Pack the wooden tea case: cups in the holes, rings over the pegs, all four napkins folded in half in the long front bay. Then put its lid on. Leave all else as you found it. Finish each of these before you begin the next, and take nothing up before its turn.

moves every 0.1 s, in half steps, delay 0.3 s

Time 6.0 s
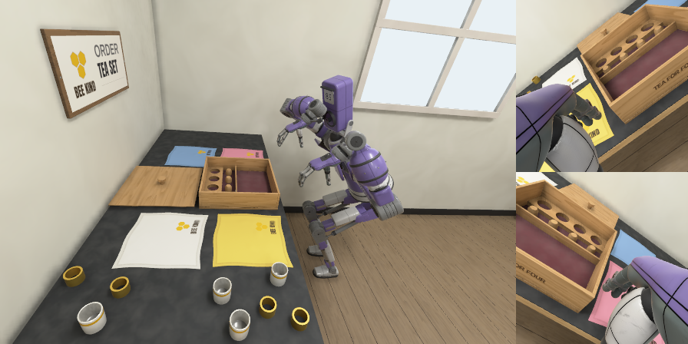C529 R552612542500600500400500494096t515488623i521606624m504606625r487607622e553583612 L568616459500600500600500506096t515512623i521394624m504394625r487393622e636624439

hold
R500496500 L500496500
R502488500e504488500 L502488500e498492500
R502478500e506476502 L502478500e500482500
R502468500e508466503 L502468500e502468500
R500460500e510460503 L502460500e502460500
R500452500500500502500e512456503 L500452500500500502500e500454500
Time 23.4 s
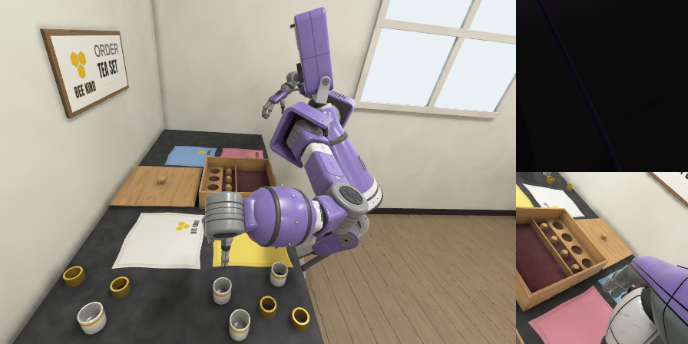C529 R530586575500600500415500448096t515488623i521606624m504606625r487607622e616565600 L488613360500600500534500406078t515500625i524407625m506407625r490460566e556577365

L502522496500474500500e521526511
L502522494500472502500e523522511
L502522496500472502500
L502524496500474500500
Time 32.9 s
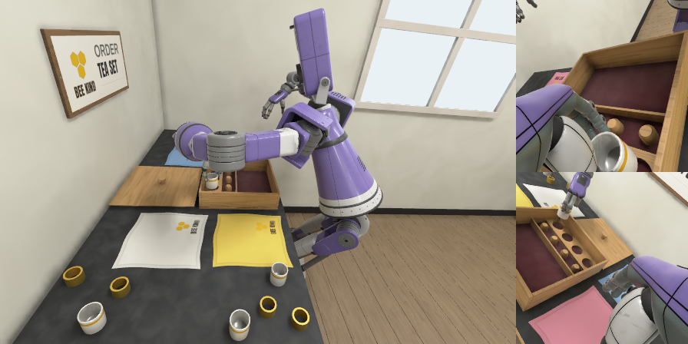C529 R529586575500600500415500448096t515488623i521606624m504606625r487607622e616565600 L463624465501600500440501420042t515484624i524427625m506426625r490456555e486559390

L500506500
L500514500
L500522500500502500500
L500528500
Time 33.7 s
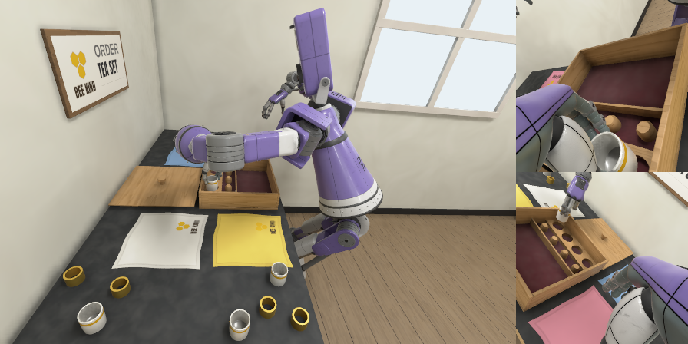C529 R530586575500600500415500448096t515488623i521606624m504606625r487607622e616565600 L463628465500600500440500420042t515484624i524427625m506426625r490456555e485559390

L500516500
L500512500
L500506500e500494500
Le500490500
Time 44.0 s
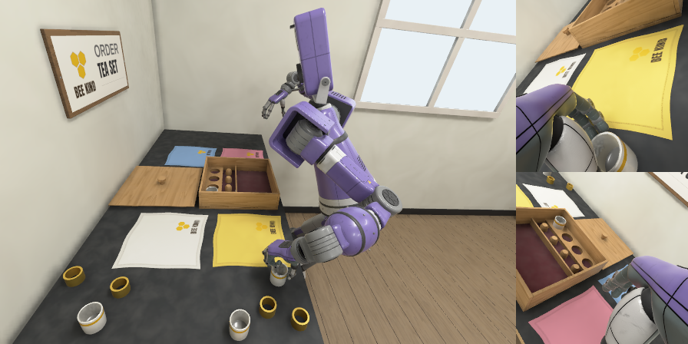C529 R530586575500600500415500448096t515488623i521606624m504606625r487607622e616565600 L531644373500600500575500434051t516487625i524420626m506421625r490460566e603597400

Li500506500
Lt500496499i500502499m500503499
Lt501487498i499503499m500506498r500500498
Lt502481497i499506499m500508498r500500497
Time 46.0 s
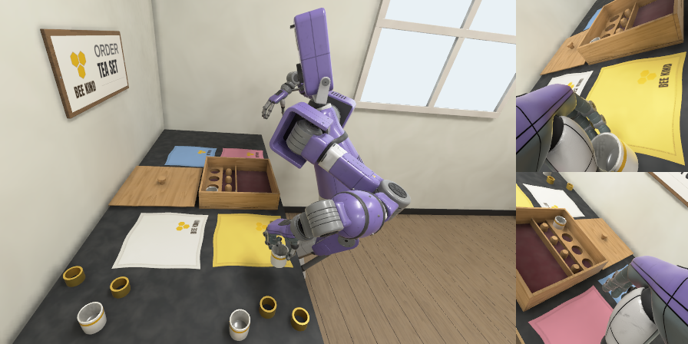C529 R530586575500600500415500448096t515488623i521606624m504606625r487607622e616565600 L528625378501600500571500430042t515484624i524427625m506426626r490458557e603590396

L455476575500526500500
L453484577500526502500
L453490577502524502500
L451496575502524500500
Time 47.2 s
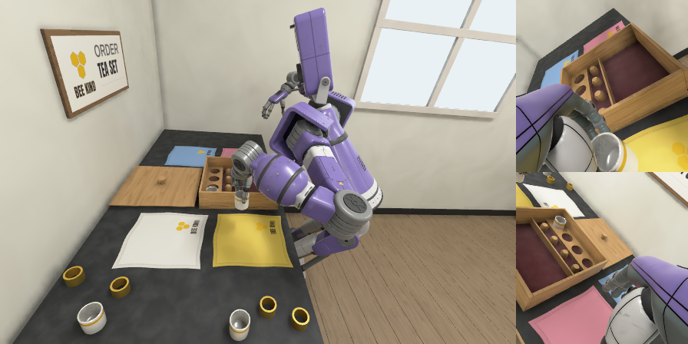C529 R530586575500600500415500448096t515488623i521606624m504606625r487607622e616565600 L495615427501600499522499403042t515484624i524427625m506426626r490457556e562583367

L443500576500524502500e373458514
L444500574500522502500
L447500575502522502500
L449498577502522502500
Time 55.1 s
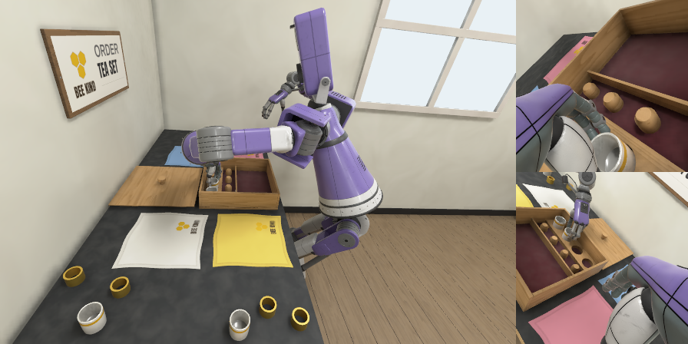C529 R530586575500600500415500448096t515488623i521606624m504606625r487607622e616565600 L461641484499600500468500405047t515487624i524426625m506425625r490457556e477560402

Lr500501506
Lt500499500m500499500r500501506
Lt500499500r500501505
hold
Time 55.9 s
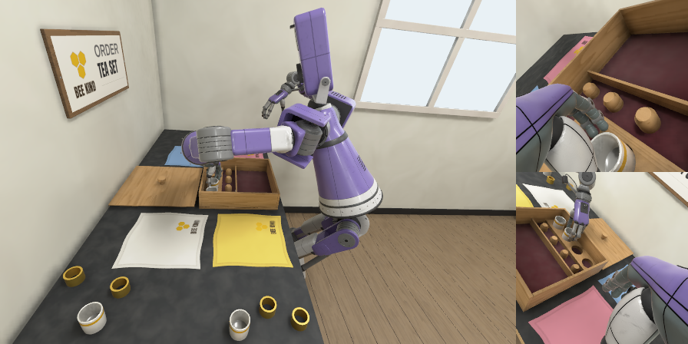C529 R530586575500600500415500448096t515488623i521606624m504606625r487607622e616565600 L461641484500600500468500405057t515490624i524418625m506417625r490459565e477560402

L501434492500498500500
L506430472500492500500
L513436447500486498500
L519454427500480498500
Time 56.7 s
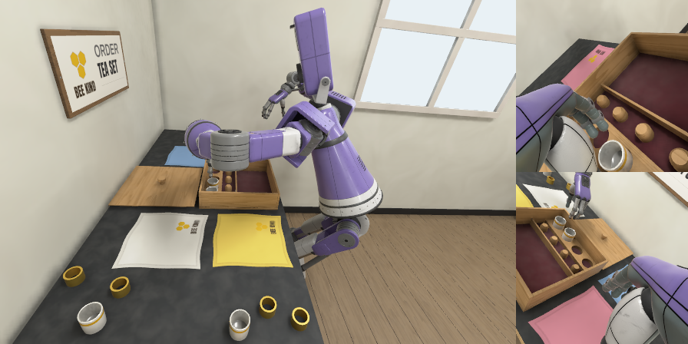C529 R530586575500600500415500448096t515488623i521606624m504606625r487607622e616565600 L465621471500600501480501402057t515490624i524418625m506417625r490459565e488557387

L524502408498478500500e603566453
L522502410498480500500e600556466
L522502410500480498500e601550476
L524502406500478498500e601548486
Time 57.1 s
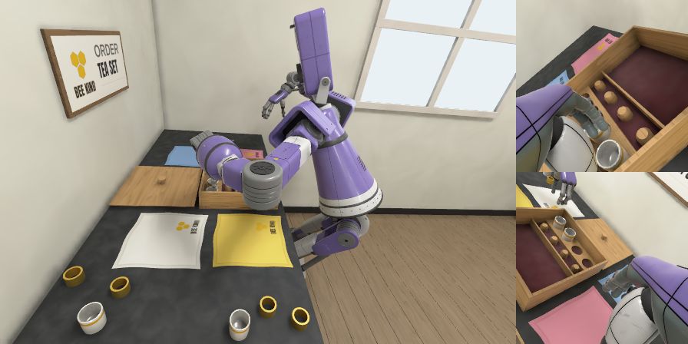C529 R529586575500600500415500448096t515488623i521606624m504606625r487607622e616566600 L470620451500600501497501400057t515490624i524418625m506417625r490459566e509570371

L524500408498480500500e596534492
L524502406498480500500
L524502410498480498500
L524502408498480498500
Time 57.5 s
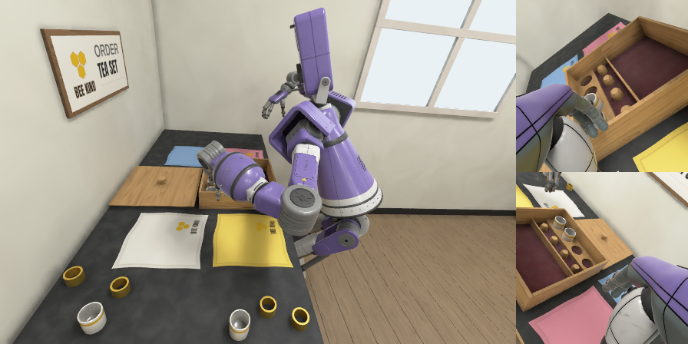C529 R530586575500600500415500448096t515488623i521606624m504606625r487607622e616566600 L476620432500600502514501401057t515490624i524418625m506417625r490459566e532582366

L522502408498480498500
L522502406498480498500
L524500408498480500500
L524500410498480500500
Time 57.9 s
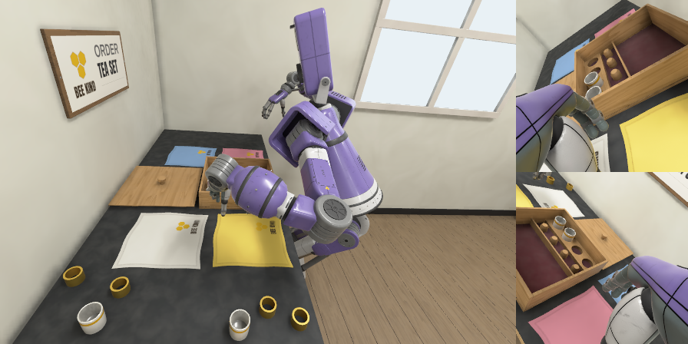C529 R530586575500600500415500448096t515488623i521606624m504606625r487607622e616566600 L481621412500600501529501404057t515490624i524418625m506417625r490459566e552588367

L524502408498478500500e543494509
L524504408500478500500
L524504408500478500500
L524502410498478498500
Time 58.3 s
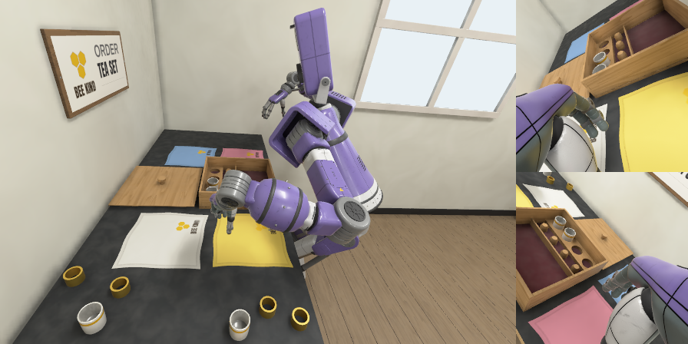C529 R530586575500600500415500448096t515488623i521606624m504606625r487607622e616565600 L487621392500600501544501410057t515490624i524418625m506417625r490459566e564590370

L524502408498476498500
L524504410498476500500
L524504410498476500500
L524504408498476500500
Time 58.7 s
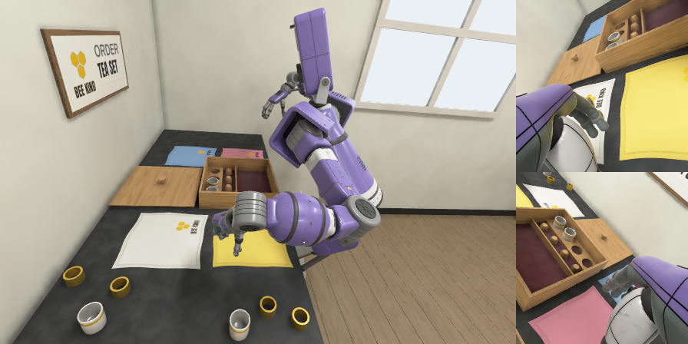C529 R530586575500600500415500448096t515488623i521606624m504606625r487607622e616565600 L493622372500600501559501419057t515490624i524418625m506417625r490459566e571589372

L525510412500476500500
L521524423500476498500
L518538435498478498500
L513542451498482500500
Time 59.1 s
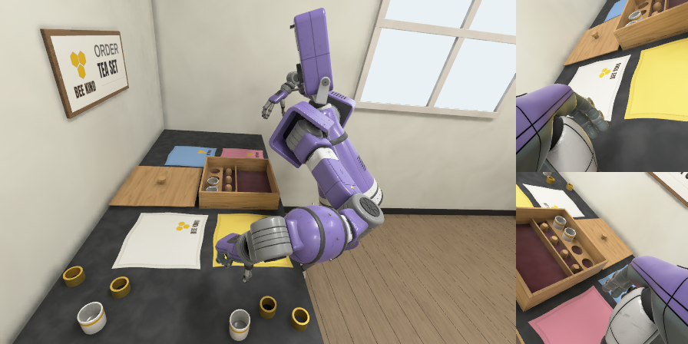C529 R530586575500600500415500448096t515488623i521606624m504606625r487607622e616565600 L499623352500600501573501431057t515490624i524418625m506417625r490459566e573588372

L512540461498486500500
L508530471498490500500
L505522480498494500500
L503510490
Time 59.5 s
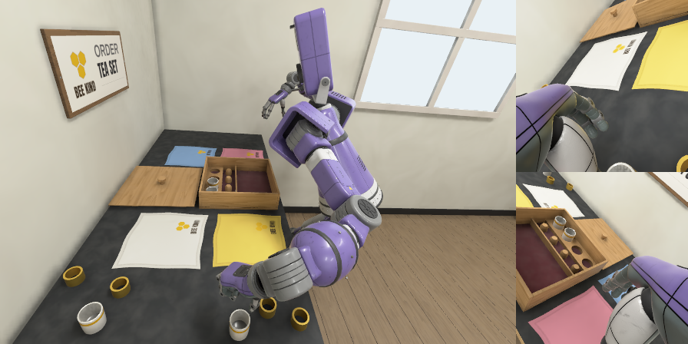C529 R530586575500600500415500448096t515488623i521606624m504606625r487607622e616565600 L503631339500600502582501443057t515490624i524418625m506417625r490459566e572590372

hold
L500500500
L500500500500498500500
hold
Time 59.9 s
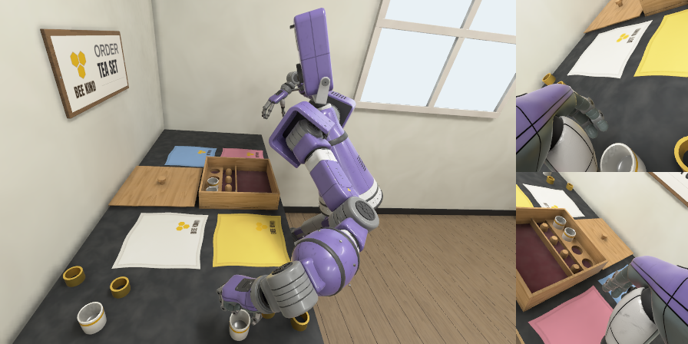C529 R530586575500600500415500448096t515488623i521606624m504606625r487607622e616565600 L504635335500600501584501446057t515490624i524418625m506417625r490459566e571591372

hold
L498504500t500502500i499497500m500497500
L498510500t500504500i499496500m500496500
L498516500498500498500t500503500i500496500
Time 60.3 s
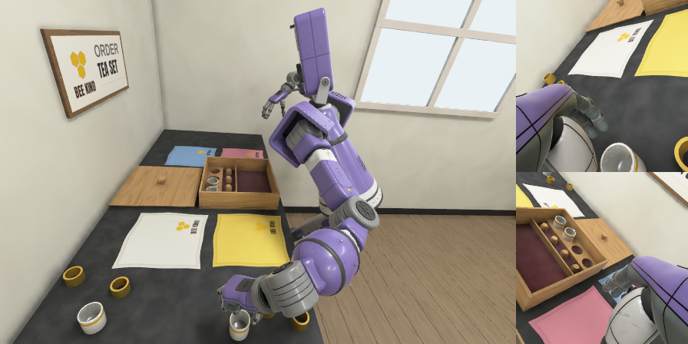C529 R530586575500600500415500448096t515488623i521606624m504606625r487607622e616565600 L504635335500600501585501447057t515490624i524418625m506417625r490459566e571591372

L498522500
L498524500
L500524500
L500520500
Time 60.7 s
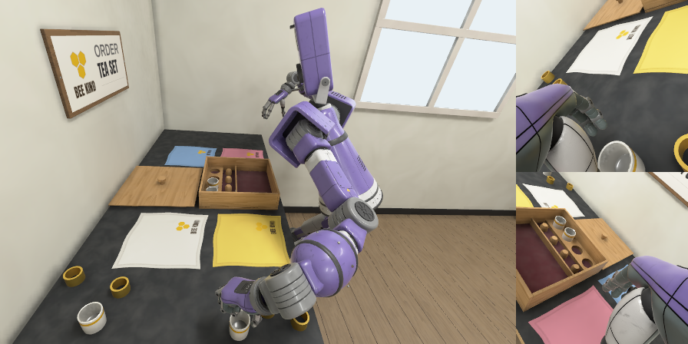C529 R530586575500600500415500448096t515488623i521606624m504606625r487607622e616565600 L503637335501600500585500447064t515493624i524414625m506414625r490459566e570592373

L500516500
L500512500
L500510500
hold
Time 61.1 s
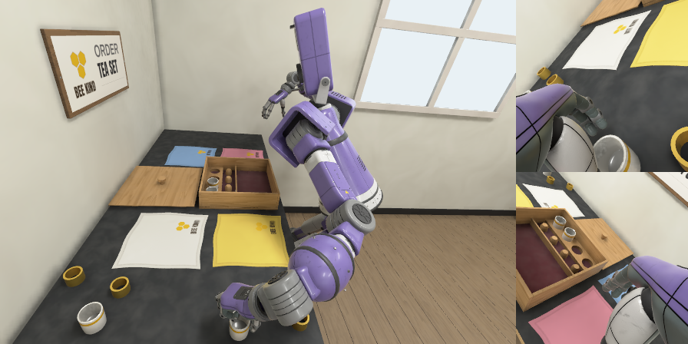C529 R530586575500600500415500448096t515488623i521606624m504606625r487607622e616565600 L503642335501600500585500447064t515493624i524413625m506413625r490459566e570594373

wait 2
Lt500495500i500506500m500505500
hold
Lt500495500i500506500m500505500
Lt500496500i500505500m500505500
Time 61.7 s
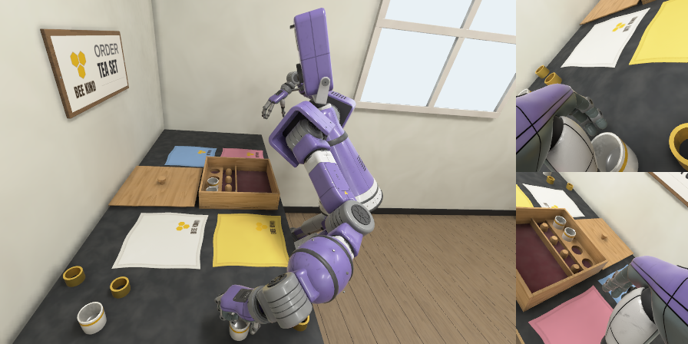C529 R530586575500600500415500448096t515488623i521606624m504606625r487607622e616565600 L503644335501600500585499447064t515493624i524413625m506413625r490459566e569595373

Lt500496500i500505500m500505500
Lt500496500i500505500m500505500
Lt500501500i500505500m500505500
Li500505500m500505500
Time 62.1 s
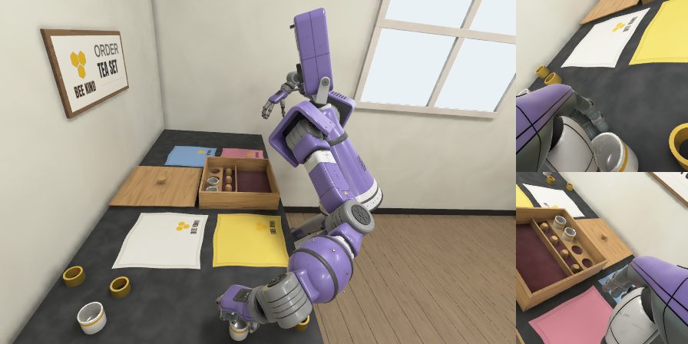C529 R530586575500600500415500448096t515488623i521606624m504606625r487607622e616565600 L503644335501600500585499447052t515487624i524420625m506419625r490459566e569595373

Li500505500m500505500
Lt500495500i499500500m500501500
Lt501487499i499502500m500502499r500500498
Lt501480497i499504499m500505498r500500497
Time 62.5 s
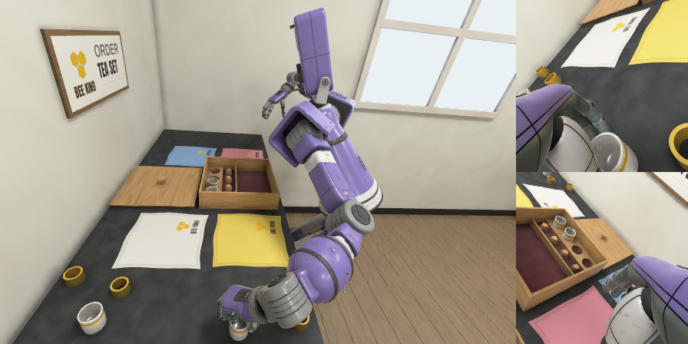C529 R530586575500600500415500448096t515488623i521606624m504606625r487607622e616565600 L503644335501600500585499447046t515487624i524426625m506425625r490459566e569595373

Lt501481497i499507499m500507498
Lt501481497i499510498m500510497r500500497
Lt501482497r500500497
hold
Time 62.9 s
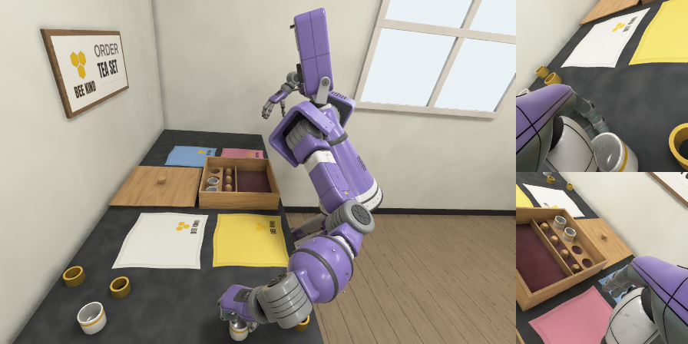C529 R530586575500600500415500448096t515488623i521606624m504606625r487607622e616565600 L503644335501600500585499447044t515485624i523426626m506426625r490459564e569595373

Lr500499497
L500492500
L500476500
L500456500500500502500r500499498e510476493
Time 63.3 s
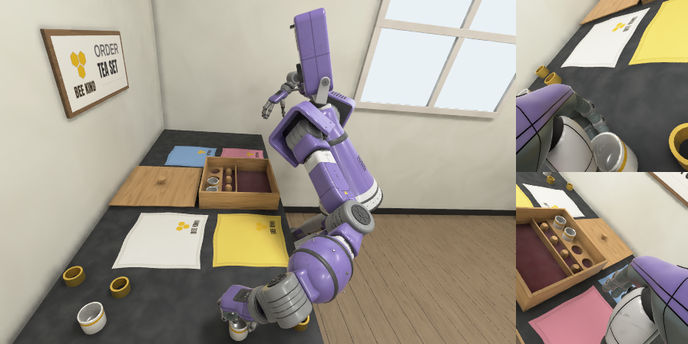C529 R530586575500600500415500448096t515488623i521606624m504606625r487607622e616565600 L503644335501600500585499447043t515484624i524427625m507426625r490459560e569595373

L500438500
L497430514500504500500
L493432541500510500500
L488440561500514500500
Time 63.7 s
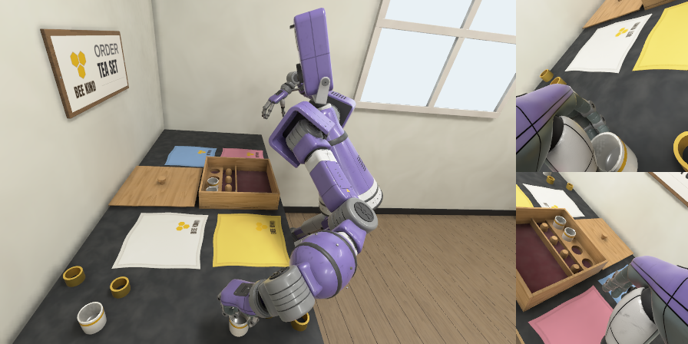C529 R530586575500600500415500448096t515488623i521606624m504606625r487607622e616565600 L503637335500600500585500447043t515484624i524427625m507426625r490458557e570592373

L485452577500518500500
L483462583502520500500
L483470587502520500500
L481476587502520500500
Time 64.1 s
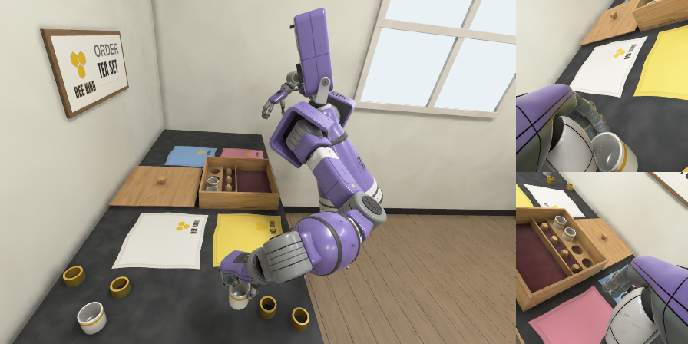C529 R530586575500600500415500448096t515488623i521606624m504606625r487607622e616565600 L501622347500600499579500439043t515484624i524427625m507426625r490458557e575587373

L482480589502522500500
L482486591502522500500
L480492589502522502500
L478496592502522502500e484498493
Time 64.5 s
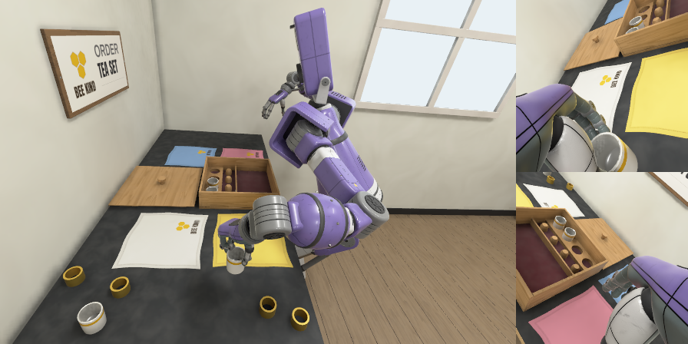C529 R530586575500600500415500448096t515488623i521606624m504606625r487607622e616565600 L497616364500600499570499429043t515484624i524427625m507426625r490458557e576587373

L478498592502522500500
L477500588502520500500
L477500588500522500500
L478500590500522500500
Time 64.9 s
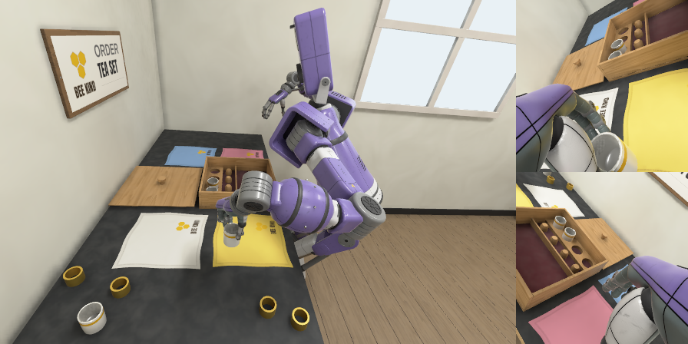C529 R530586575500600500415500448096t515488623i521606624m504606625r487607622e616565600 L492615384500600499557500418043t515484624i524427625m507426625r490458557e573587372

L475500588502522500500
L474500592502522500500
L475498588502522502500
L475498588502522502500
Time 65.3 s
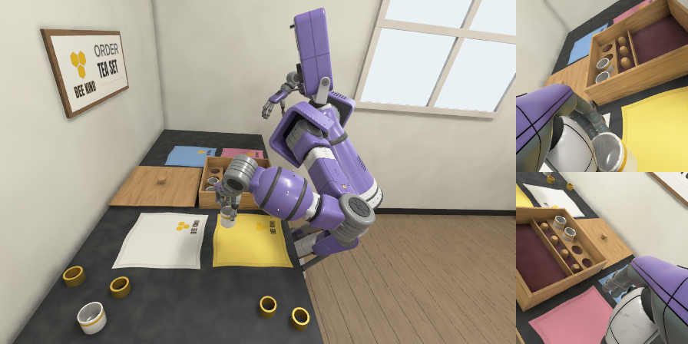C529 R530586575500600500415500448096t515488623i521606624m504606625r487607622e616565600 L487615406500600499541499409043t515484624i524427625m507426625r490458557e562587368

L475500588500522500500
L473500588500522500500e411466492
L474500590502522500500
L474500590502520500500
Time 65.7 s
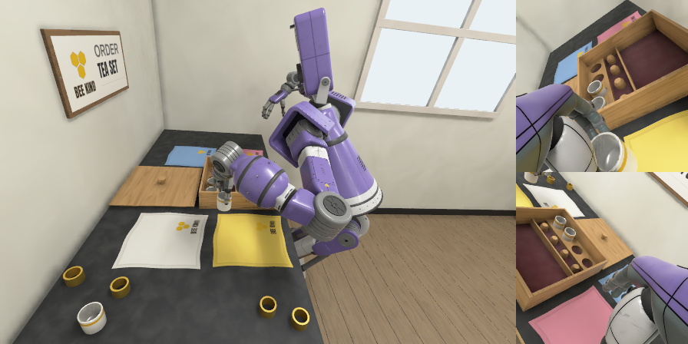C529 R530586575500600500415500448096t515488623i521606624m504606625r487607622e616565600 L482615423500600500527500404043t515484624i524427625m507426625r490458557e550585366

L473498588502520502500
L474498590502522502500
L474500590502520502500
L473500588500520500500
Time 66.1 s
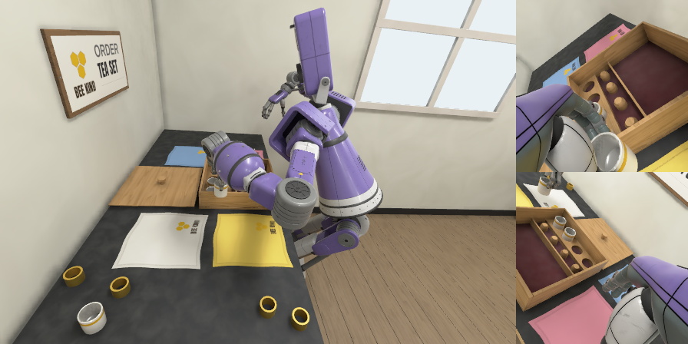C529 R530586575500600500415500448096t515488623i521606624m504606625r487607622e616565600 L476615443500600500511500401043t515484624i524427625m507426625r490458557e529577366

L475500588500520500500
L474498592502520502500
L476500590502518502500
L476500590502518500500e425468577
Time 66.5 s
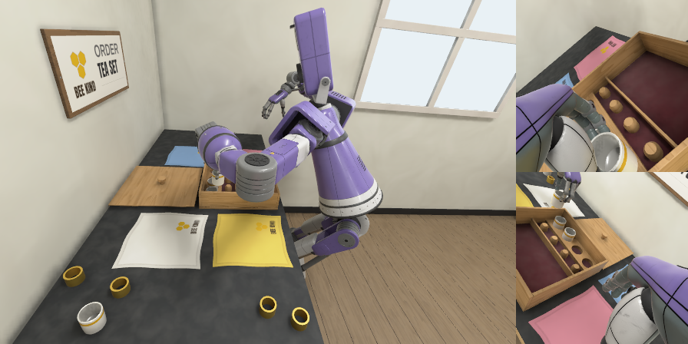C529 R530586575500600500415500448096t515488623i521606624m504606625r487607622e616565600 L470615462500600499494499400043t515484624i524427625m507426625r490458557e505566373

L476502590502518500500
L477512588502516502500
L477522588502514502500
L481534575502512500500
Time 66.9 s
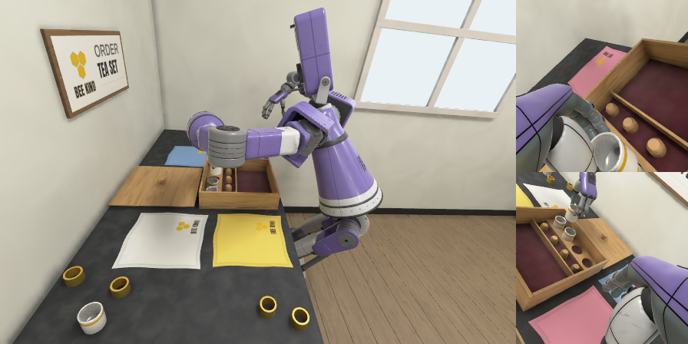C529 R530586575500600500415500448096t515488623i521606624m504606625r487607622e616565600 L465615482500600500480500402043t515484624i524427625m507426625r490458557e486555390

L484546559502510502500
L490554539500506502500
L495554514
L498548502
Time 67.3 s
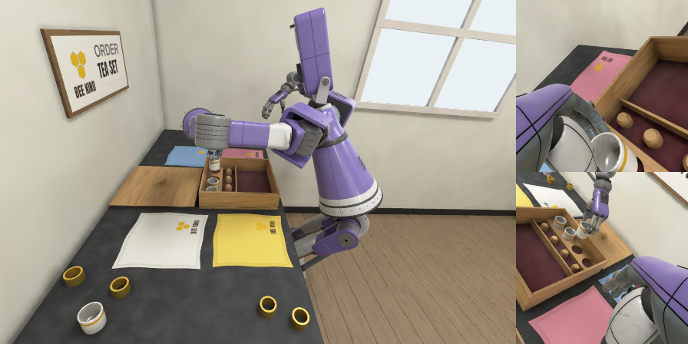C529 R530586576500600500415500448096t515488623i521606624m504606625r487607622e616565600 L460623501500600500469500405043t515484624i524427625m507426625r490458557e472555412

L500534498
L500522498
hold
L500502500
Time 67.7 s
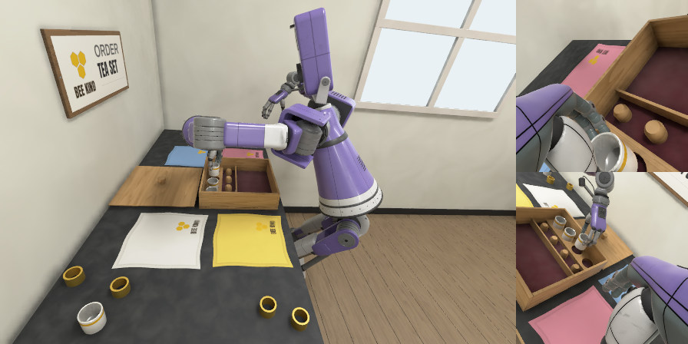C529 R530586575500600500415500448096t515488623i521606624m504606625r487607622e616565600 L459633503500600500468500405043t515484624i524427625m507426625r490458557e470559416

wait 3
L500502500
L502504500
L502506500500502498500
L500508500
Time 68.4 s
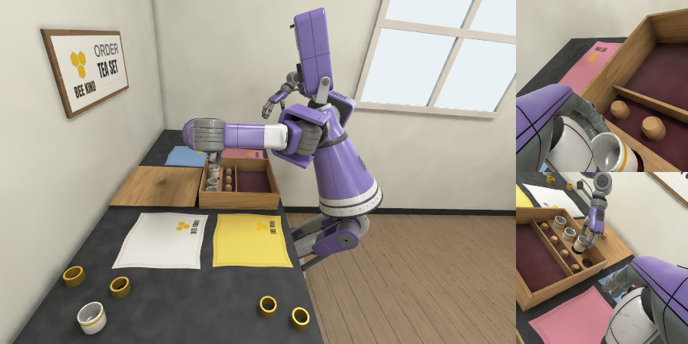C529 R530586575500600500415500448096t515488623i521606624m504606625r487607622e616565600 L459634503500600500468500405043t515484624i524427625m507426625r490458557e470560416

L500508500
L500510500
L500510500
L500510500e498494506
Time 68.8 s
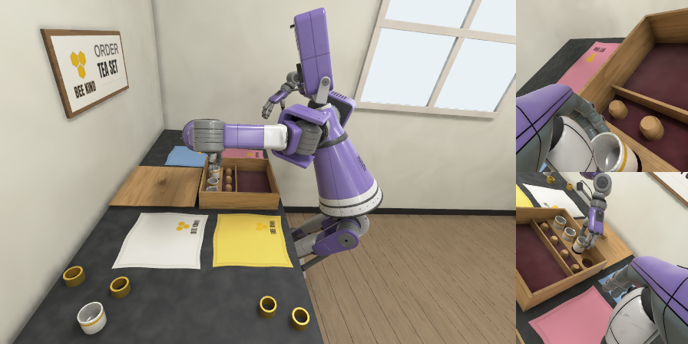C529 R530586575500600500415500448096t515488623i521606624m504606625r487607622e616565600 L459636503501600500467500406043t515484624i524427625m507426625r490458557e470561417

L500510500e498492506
L500508502e498496506
L500510500e498496506
L500508500
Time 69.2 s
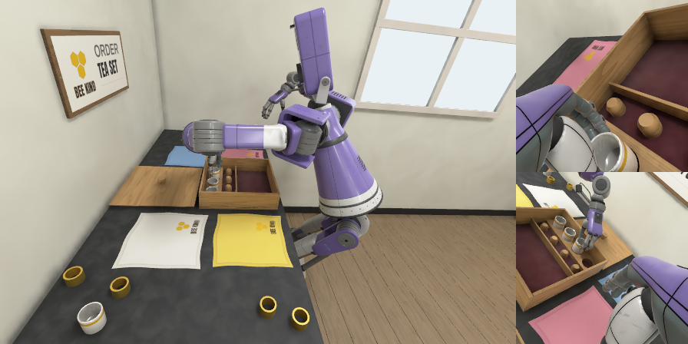C529 R530586575500600500415500448096t515488623i521606624m504606625r487607622e616565600 L459638503500600500467500406043t515484624i524427625m507426625r490458557e470561417

L500508500
L500508500
L500506500
L500504500
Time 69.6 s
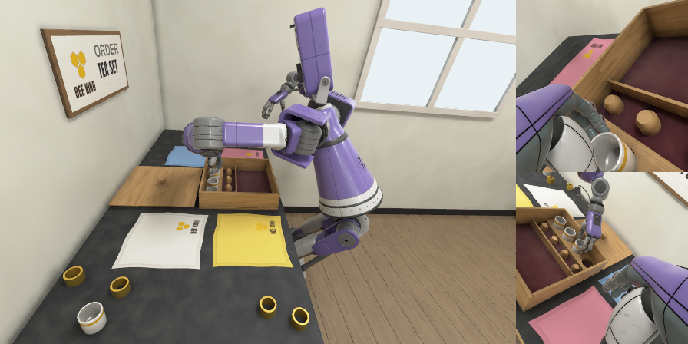C529 R530586575500600500415500448096t515488623i521606624m504606625r487607622e616565600 L459640503500600500467500405043t515484624i524427625m507426625r490458557e470560419

L500504500
hold
hold
L500500500
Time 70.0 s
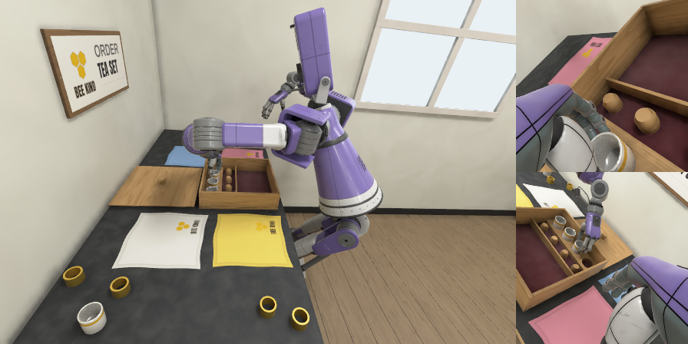C529 R530586575500600500415500448096t515488623i521606624m504606625r487607622e616565600 L459641503500600500467500406043t515485624i524427625m506426625r490458557e469561419

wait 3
Lt500489499i500506499m499506499
Lt500498500i500501500m500501500
Lt500501500i500499500m500499500
Lt500501500i500498500m500498500
Lt500501500i500498500m500498500
Lt500502500i500497500m500497500
Lt500506500i500493500m500493500r500501503
Lt500504500m500494500r500501505
Lt500501500r500501505
Li500498500r500501505
Lr500501504
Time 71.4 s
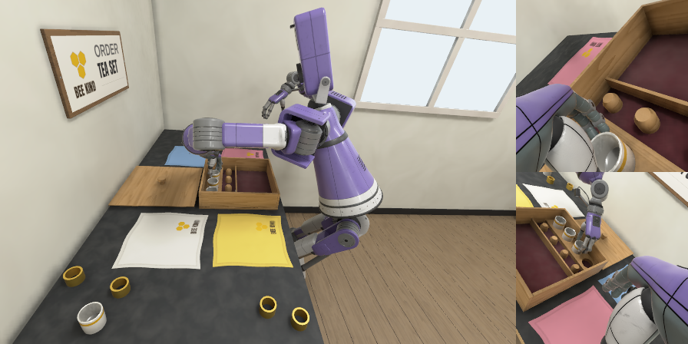C529 R530586575500600500415500448096t515488623i521606624m504606625r487607622e616565600 L459641503500600500467500406052t515488625i524422625m506421625r490458557e469561419

Lr500501503
Lr500500502
hold
hold
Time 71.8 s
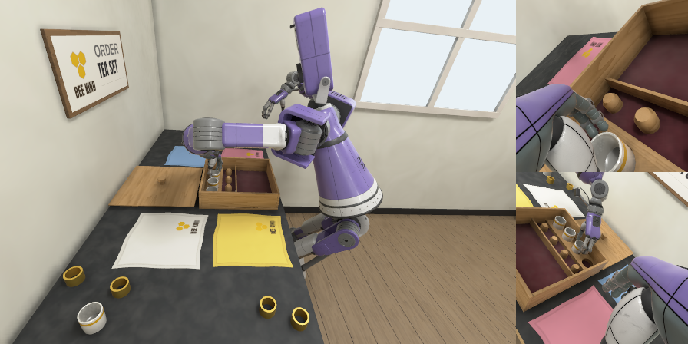C529 R530586575500600500415500448096t515488623i521606624m504606625r487607622e616565600 L459641503500600500467500406057t515490625i524417625m506417625r490460564e469561419

L500486500
L500470500
L500450498500498502500
L500436492500496500500
L498430472500490500500
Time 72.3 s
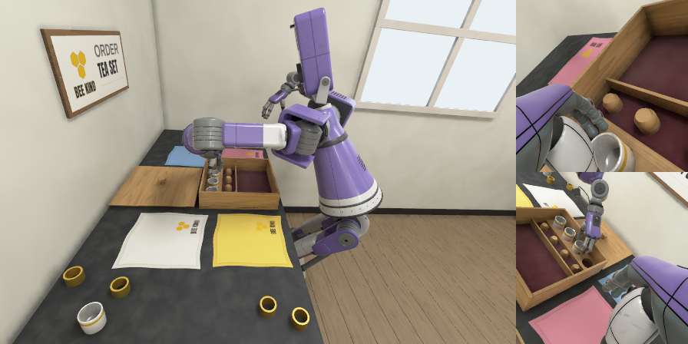C529 R530586575500600500415500448096t515488623i521606624m504606625r487607622e616565600 L459640503500600500467500406057t515489625i524417625m506417625r490460566e470560419

L499434448500484500500
L498448428500476500500
L497466418500472498500
L495484416500470498500
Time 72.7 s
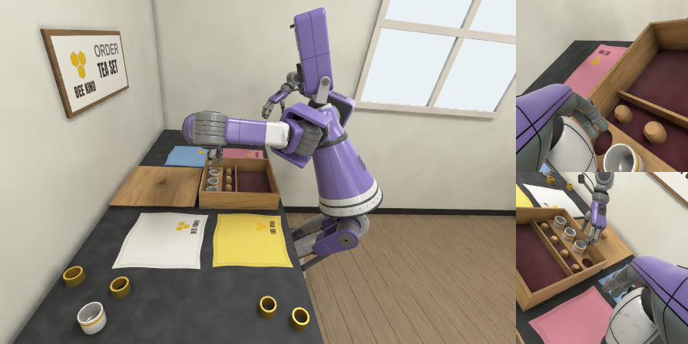C529 R529586576500600500415500448096t515488623i521606624m504606625r487607622e616566600 L459625499499600500473500404057t515489625i524417625m506417625r490460566e474552409

L493496414500470500500
L491500416498468500500
L489500419498468500500
L487500419500468500500
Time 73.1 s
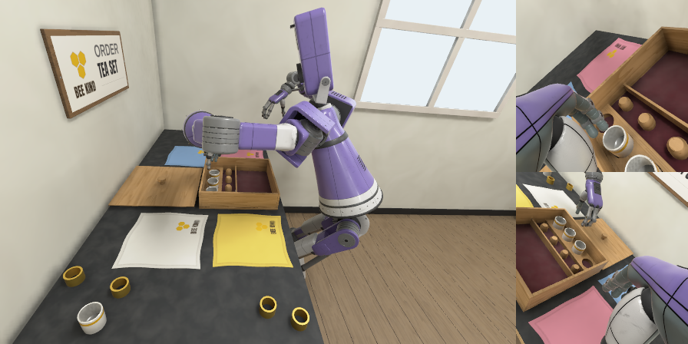C529 R530586575500600500415500448096t515488623i521606624m504606625r487607622e616566600 L459619484500600501491501400057t515489625i524417625m506417625r490460566e483552395

L485500421500470500500
L485500423498470498500
L485500423498468498500
L483500423498468500500
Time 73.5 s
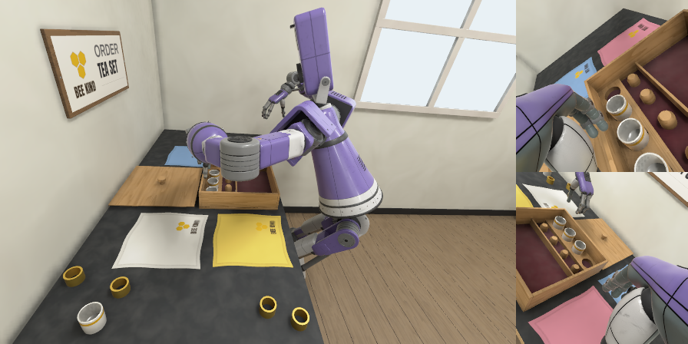C529 R530586575500600500415500448096t515488623i521606624m504606625r487607622e616566600 L456619465499600501515501401057t515489625i524417625m506417625r490460566e497560379

L481500425498470500500e551536479
L479500423498468500500
L481500423498468500500
L479500423500468500500
